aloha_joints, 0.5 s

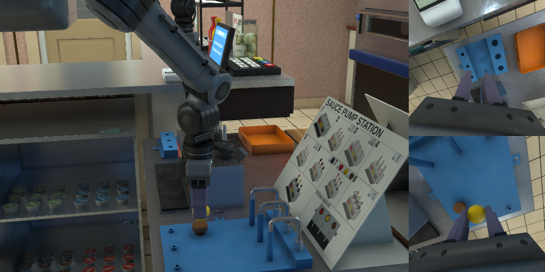R joints 73 62 -116 106 -52 -18 -37, 353 -352 91, 0 -1 -100, -22 -98 1, 36. L joints 113 65 -130 112 -69 2 14, 416 384 275, 0 0 -100, 86 -51 0, 26. Torso joints 579. Base. Camera 217 -1286 561, 15 94 -31, 99 -16 -2
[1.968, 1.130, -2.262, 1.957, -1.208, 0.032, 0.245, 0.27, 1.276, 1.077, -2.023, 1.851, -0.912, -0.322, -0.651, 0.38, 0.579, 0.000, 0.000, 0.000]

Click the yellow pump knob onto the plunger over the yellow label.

[1.968, 1.131, -2.262, 1.957, -1.208, 0.032, 0.244, 0.27, 1.378, 0.845, -1.944, 1.945, -1.128, -0.305, -0.356, 0.28, 0.579, 0.000, 0.000, 0.000]
